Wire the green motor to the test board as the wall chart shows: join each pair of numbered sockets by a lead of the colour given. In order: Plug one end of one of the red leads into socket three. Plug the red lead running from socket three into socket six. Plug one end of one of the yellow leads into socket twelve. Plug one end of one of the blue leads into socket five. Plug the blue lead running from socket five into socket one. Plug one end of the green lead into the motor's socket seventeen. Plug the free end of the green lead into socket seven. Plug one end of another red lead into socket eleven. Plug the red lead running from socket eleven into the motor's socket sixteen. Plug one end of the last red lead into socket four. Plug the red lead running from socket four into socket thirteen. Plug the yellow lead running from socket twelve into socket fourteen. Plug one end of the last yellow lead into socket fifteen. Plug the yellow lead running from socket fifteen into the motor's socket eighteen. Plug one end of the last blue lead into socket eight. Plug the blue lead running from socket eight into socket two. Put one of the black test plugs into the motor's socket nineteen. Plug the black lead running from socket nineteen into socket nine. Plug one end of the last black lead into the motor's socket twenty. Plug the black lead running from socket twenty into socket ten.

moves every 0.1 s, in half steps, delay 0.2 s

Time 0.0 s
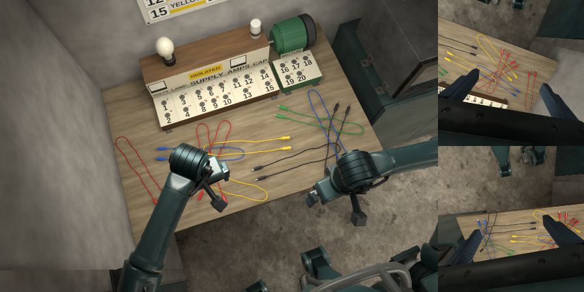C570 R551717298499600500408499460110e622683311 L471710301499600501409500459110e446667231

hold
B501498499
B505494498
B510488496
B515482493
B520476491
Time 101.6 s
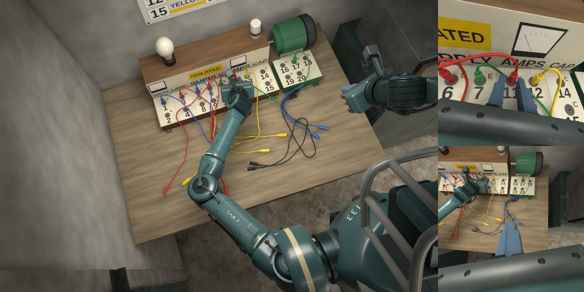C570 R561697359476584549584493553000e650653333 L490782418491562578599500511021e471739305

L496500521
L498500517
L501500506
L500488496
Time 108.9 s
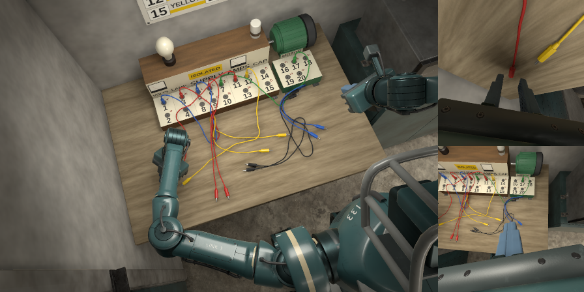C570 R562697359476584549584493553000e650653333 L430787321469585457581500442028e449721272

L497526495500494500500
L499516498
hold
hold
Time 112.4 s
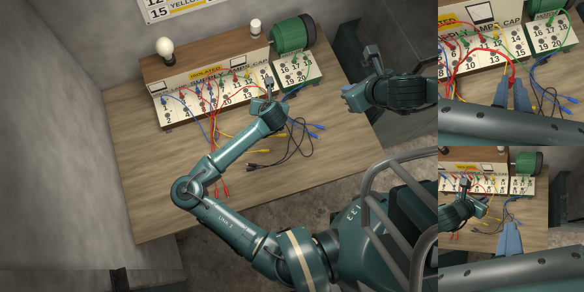C570 R561698359476584549584493553000e650653333 L518758385498577564598514487011e462722299

L550498626533498481500
L527504635524500486500e564518551
L508518634515500494500e571512551
L501536625e580512551
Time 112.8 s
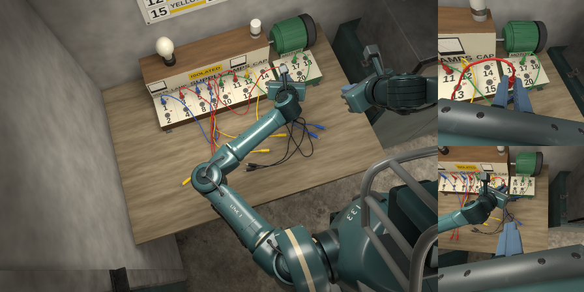C570 R561697359476584549584493553000e650653333 L533757408506557582600501492011e474731310

L498560589e566516534
L496572553
L495562524
L493542508
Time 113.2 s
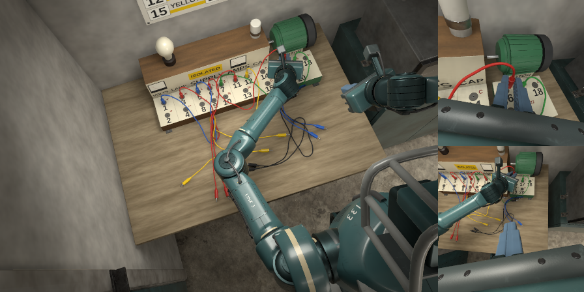C570 R562698359476584549584493553000e650653333 L534766430508554584600500491011e489733320

L494522501
L497512499
hold
L498502501
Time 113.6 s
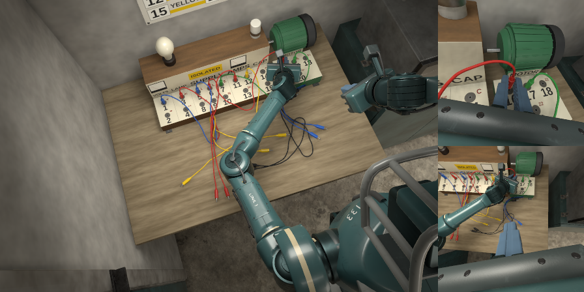C570 R561697359476584549584493553000e650653333 L533773432507553584600500491011e493737321

hold
hold
L504504502
L507508505
L505512504
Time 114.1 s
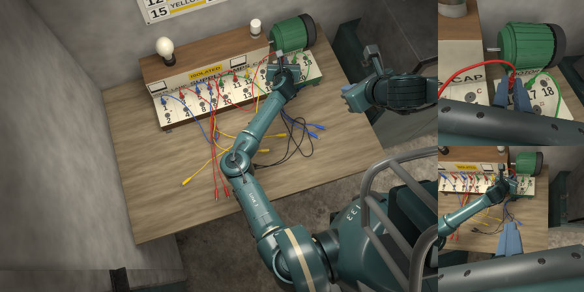C570 R561697359476584549584493553000e650653333 L533774432507554584600501491011e493738321

L501512502
L499516498
L499518498
L498518501
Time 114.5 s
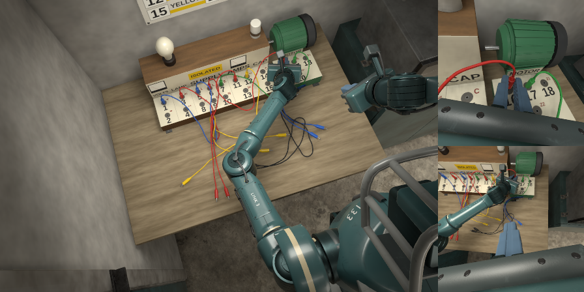C570 R562697359476584549584494553000e650653333 L534776433507554584600501491011e495739321

hold
hold
hold
L496516500497498499500
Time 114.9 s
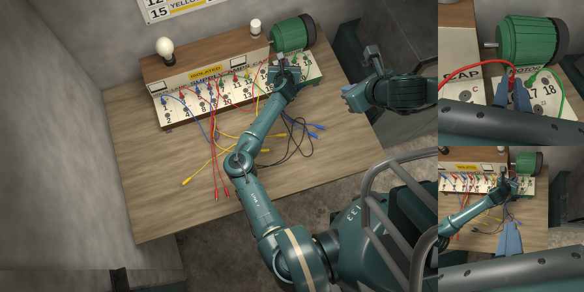C570 R562697359476584549584493553000e650653333 L534778433507553584600500491011e495740321

L495526499496498500500
L495536499494498501500
L492542498491496501500
L491542496496496500500
L492532498500498500500
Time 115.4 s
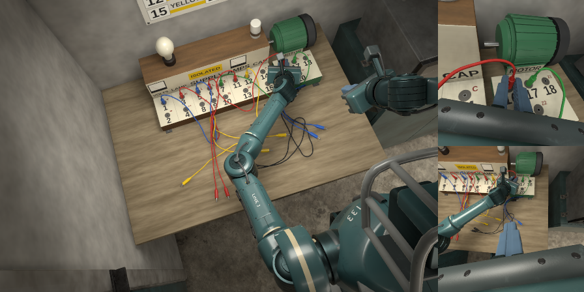C570 R562697358476584549584493553000e650653333 L534778433507553585600500491011e495740321

L493532500489498502500
L492532502478498501500
L493532500483498503500
L493528500497498502500
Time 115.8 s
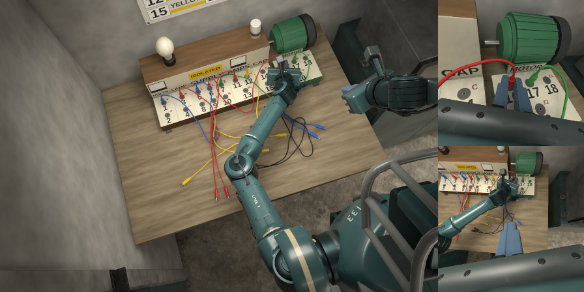C570 R562697358476584549584493553000e650653333 L534780433507551586600500492011e496742321

L496514500503500501500
L498500501503500501500
L499498503502500499500
hold
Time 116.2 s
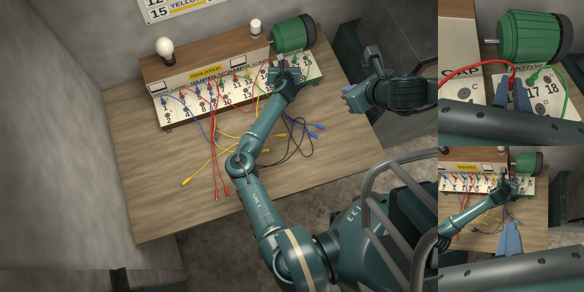C570 R562697358476584549584493553000e650653333 L534780433507554584600500492011e496741321

hold
hold
hold
L500500500500500500510
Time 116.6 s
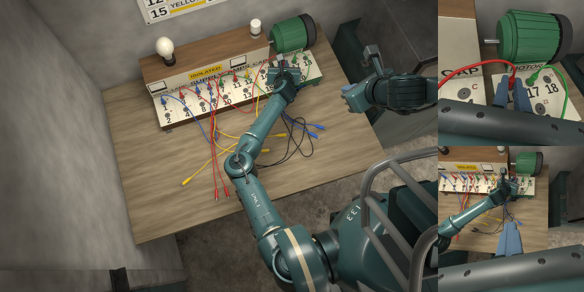C570 R561697359476584549584493553000e650653333 L534780433507553584600500492011e495741321

L500502500500500500513
hold
hold
hold
L501498497e496494500
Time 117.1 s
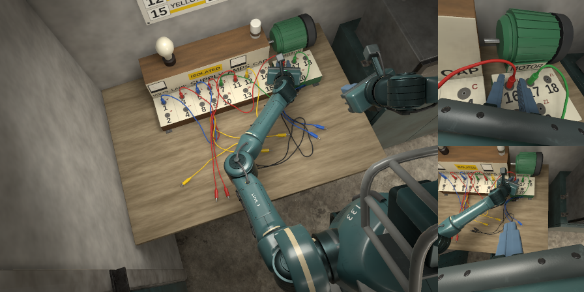C570 R561697359476584549584493553000e650653333 L534780433507554584600500492024e495741321

L498490485e483496494
L496478470e464492486
L494456446496500500500
L491432424488500500504
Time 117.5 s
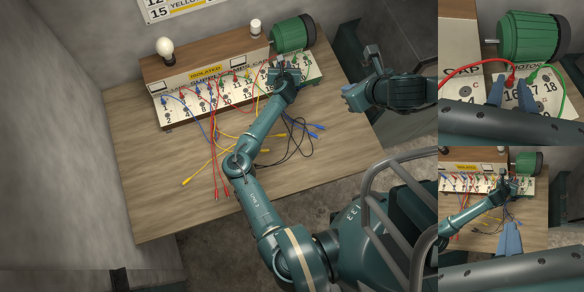C570 R562697359476584549584494553000e650653333 L534779432507553584600500492024e494740320

L484418412478500501500
L475416406470500504500
L461438398467502503500
L446468390468502500500
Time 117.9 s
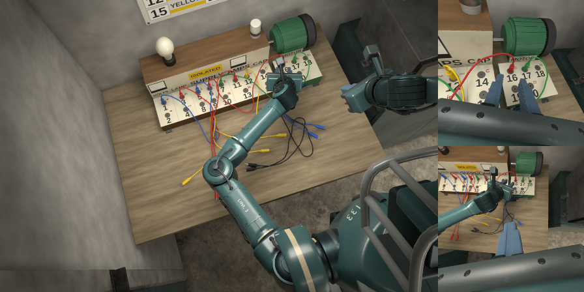C570 R561697359476584549584494553000e650653333 L532764415506562578600499492028e481734315

L433494389460500498500
L430510391448498498500
L430516391440498500500e460468459
L430516391437498499500
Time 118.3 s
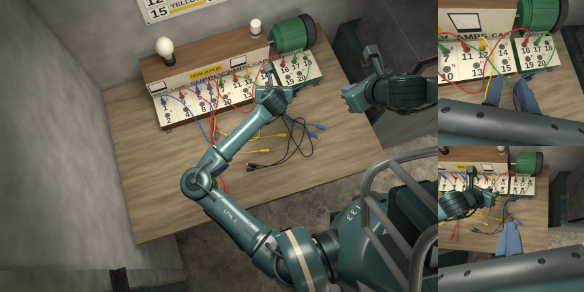C570 R561697359476584549584494554000e650653333 L520758392507580560600497493028e468725306

L427514390436498500500
L427514390436498500500
L427514390436498500500
L428514392436498500500
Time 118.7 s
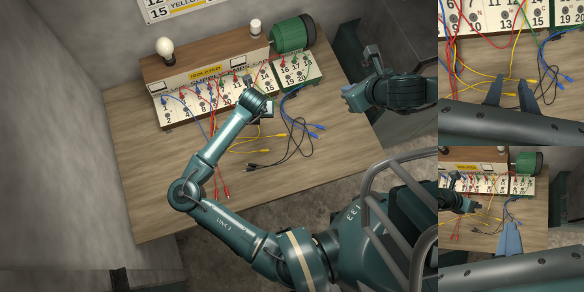C570 R561697359476584549584494553000e650653333 L505762369506598520600494497028e461720298

L428514392437498502500e487484482
L428516392436498505500e487470482
Re498498501 L426516393436498505500e489462481
Re499498503 L428520396440498505500e491460484
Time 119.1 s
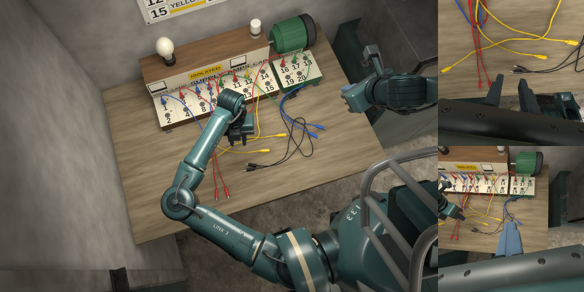C570 R561698359476584549584493553000e650654332 L491765346505597476600495502028e457718292

L432540403452498505500e492466482
L441562414463498503500e493484483
L458574439478498501500e494510490
L475574466e496524493
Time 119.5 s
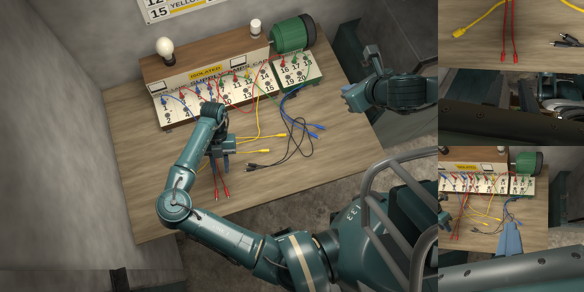C570 R561698359476584549584493553000e650653333 L476772325503581441600499504028e455711288

L489558485
L497538495
L500516500
hold
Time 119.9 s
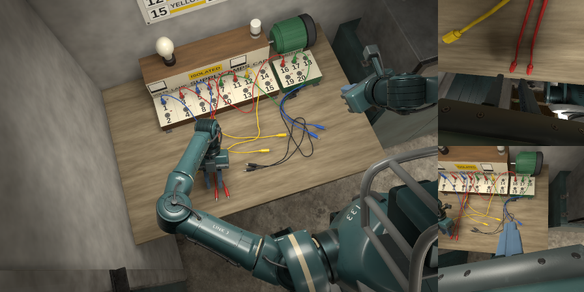C570 R561698359476584549584493553000e650654333 L472786318504576436600499505028e454714286

hold
L501512495500502500500
L500526488
L499534487501502502500
L499530491501502502500
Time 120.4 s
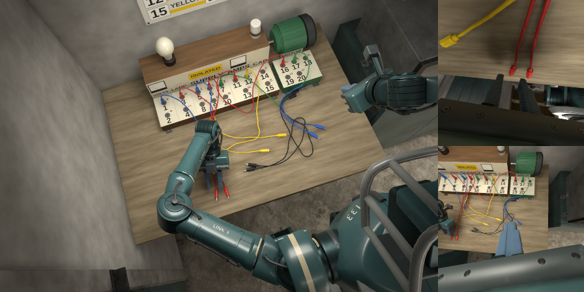C570 R561697359476584549584493553000e650654333 L472787318503577436600500505028e454715287

L501524495
L501514497
L499506498
hold
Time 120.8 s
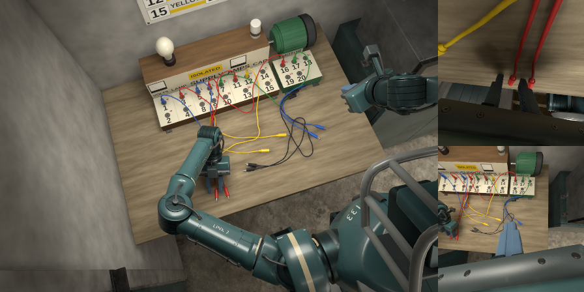C570 R561697359476584549584493553000e650654333 L472793316502577436600500503028e454718286

L500504500500500500472
hold
hold
hold
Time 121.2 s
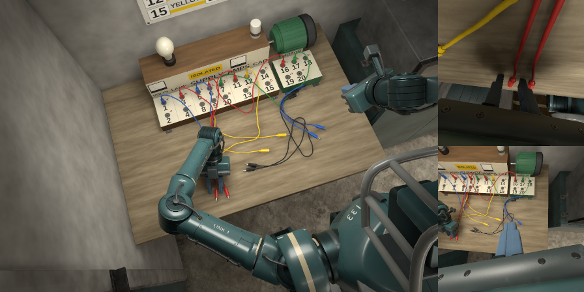C570 R562697359476584549584493553000e650654333 L472794316501577436600501503023e454718287

hold
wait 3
L500486504
L500464512501500502500
L495428528506500503500
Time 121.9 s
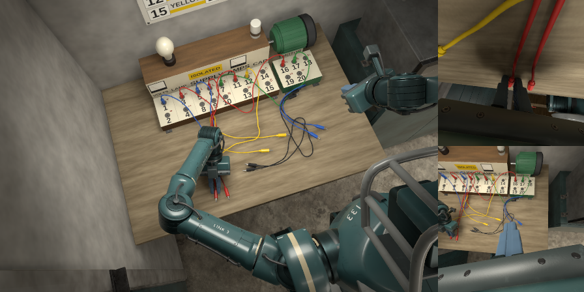C570 R562697359476584549584493553000e650654333 L472794316501577436600501503011e454718287

L490404543515500505500
L481398559537498511500
L475410572556496516500e487444457
L469428585568492518500
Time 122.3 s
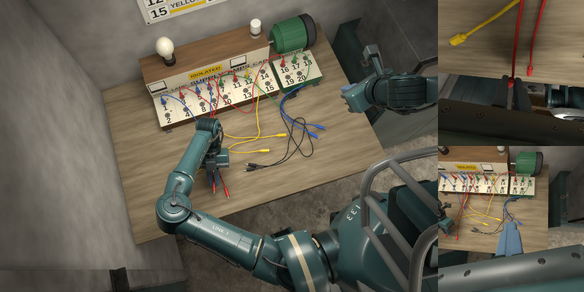C570 R561697359476584549584493553000e650654333 L471781321500580440600503503011e453712286

L465446594576492519500
L462462598582492517500
L461470601585492515500
L460476599588490512500
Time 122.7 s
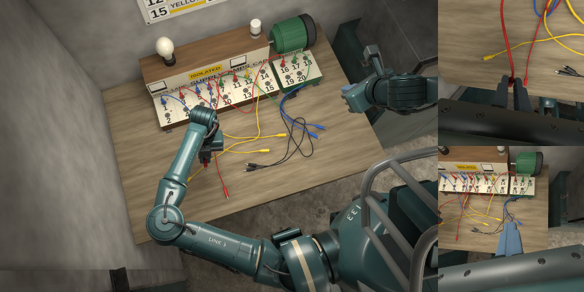C570 R562697359476584549584494553000e650653333 L464765338490598482599513511011e451704276

L458480598587492507500
L457486601586494505500
L456490607580494502500
L456504616556498500500e504516530
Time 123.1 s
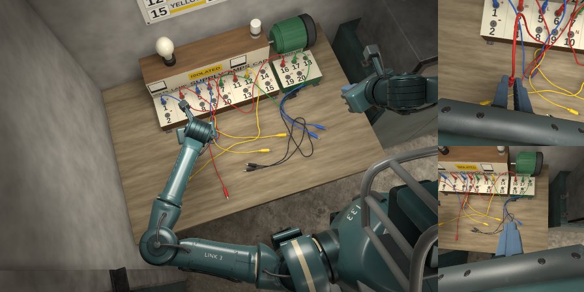C570 R562697359476584549584494553000e650653333 L456759359480589540596510525011e448707264

L458522619531500501500e513508574
L467550595
L480574558
L489568525
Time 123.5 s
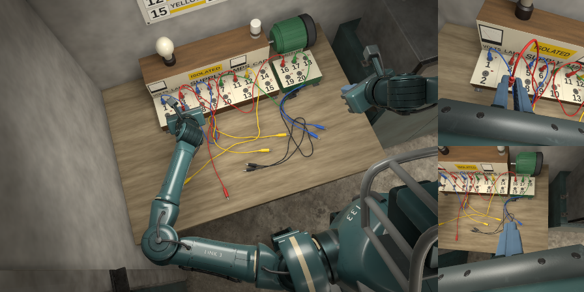C570 R561697359476584549584493553000e650653333 L447758379478566572596501529011e448711269

L495548507
L498526501
L500514500
hold
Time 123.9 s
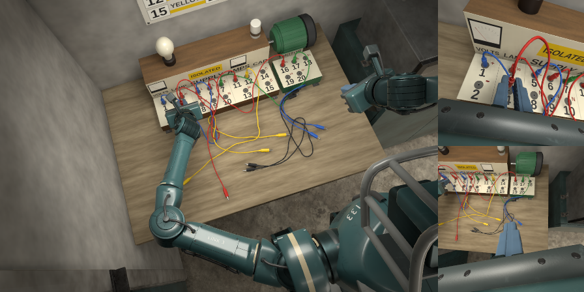C570 R561697359476584549584493553000e650653333 L443771390477564573596501529011e450716278

hold
hold
L506506499
L511512498
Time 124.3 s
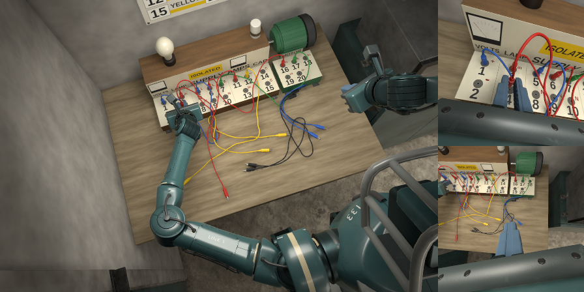C570 R561697359476584549584493553000e650653333 L443773390477564573596501530011e450716278

L509516499
L504518500
L500520500
L499518498
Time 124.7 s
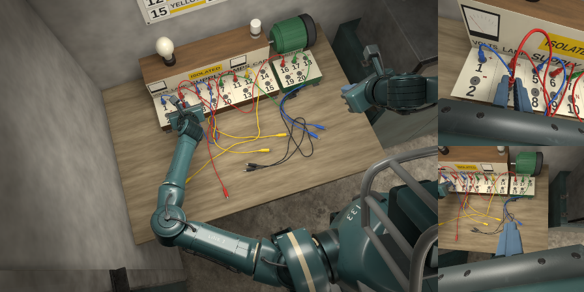C570 R561697359476584549584493553000e650653333 L445775390477564573596501529011e451717279

L500516500
L500514500
L500508500499500498500
hold
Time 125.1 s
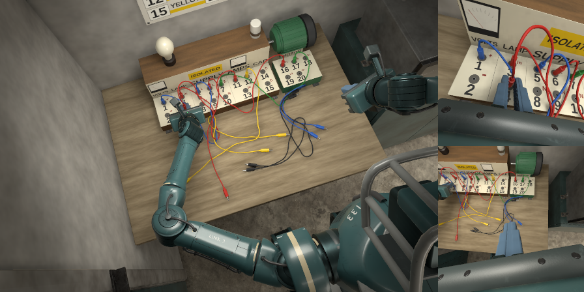C570 R562697359476584549584493553000e650653333 L445777390477564574596501530011e451719279

L499508498
L499516498497500499500
L498526497495498499500
L497536495492498498500e504500511
L496542493
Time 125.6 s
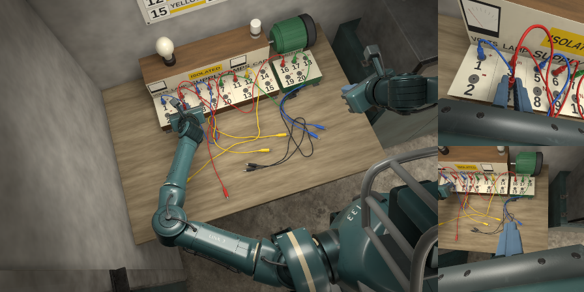C570 R562697359476584549584493553000e650653333 L445777390477564574596500529011e451719279

L496536493497500499500
L498534492498498501500
L496534493487498498500
L495534496478498494500
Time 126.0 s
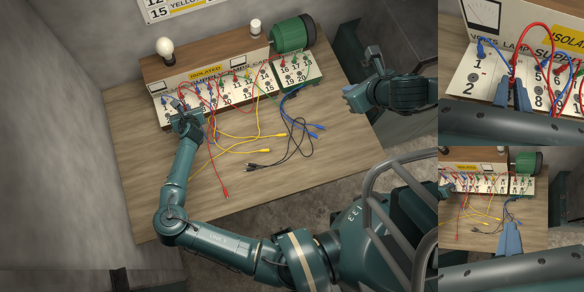C570 R562697358475584549584494553000e650653333 L445779390477562575596500530011e451719279

L495534496484500496500
L497530495496500500500
L498518497501500502500
L500504500503500501500
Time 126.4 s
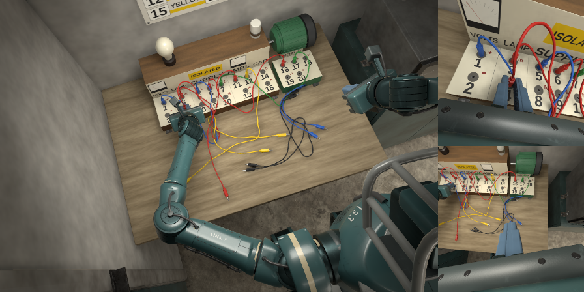C570 R562697358475584549584494553000e650653333 L445779390478566572595500530011e451718281

L500500500
hold
hold
L501502502500500500510
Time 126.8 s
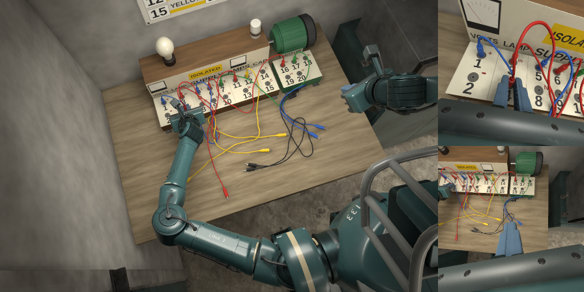C570 R561698359476584549584493553000e650653333 L445779390477564573595500530011e451719279

L503502501500500500513
hold
L501500497
L504490486e495488487
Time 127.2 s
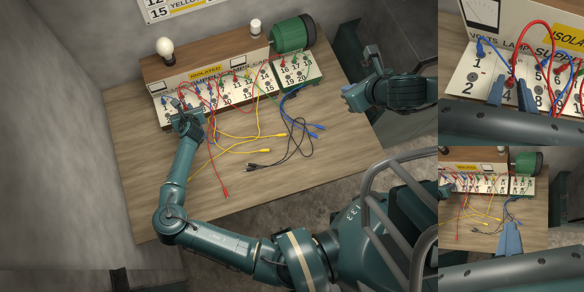C570 R561697359476584549584493553000e650653333 L445779390477564573595500530024e451719280

L508476474
L512450454497500499500
L520428435494500497504
L526414420488500495500
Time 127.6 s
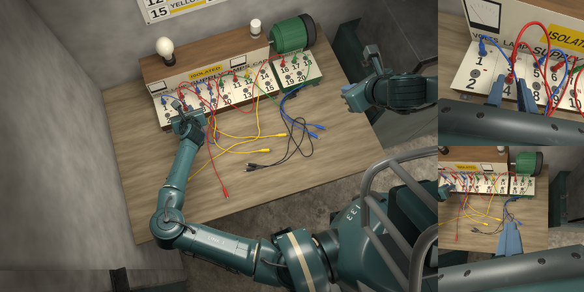C570 R561698359476584549584493553000e650654333 L446776386477564573595500530024e450717277

L532420412480500493500
L542446402463500489500
L550478395446500483500e499472475
L553504395431500477500
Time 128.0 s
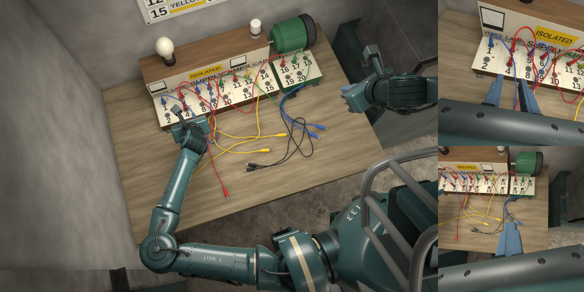C570 R561697359476584549584493553000e650654333 L452760369479573566595500530028e447712262

L551520401420500474500
L551526404417500472500
L549526405414500471500
L549528405414500471500
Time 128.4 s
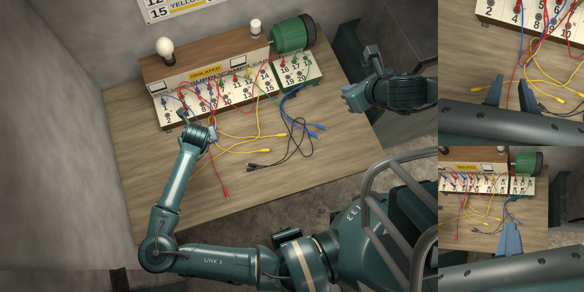C570 R561697359476584549584493553000e650653333 L463761348493597523595499531028e447707262

L547532410415500473500e517504569
L544548417420500474500e519514568
L540562426430500478500
L529576446453500486500
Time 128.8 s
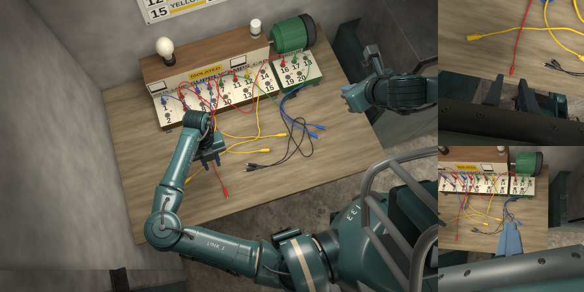C570 R561697359476584549584493553000e650653333 L473767329513592464595499532028e450706274

L519580466475500493500
L508564482
L503540494
L500518500
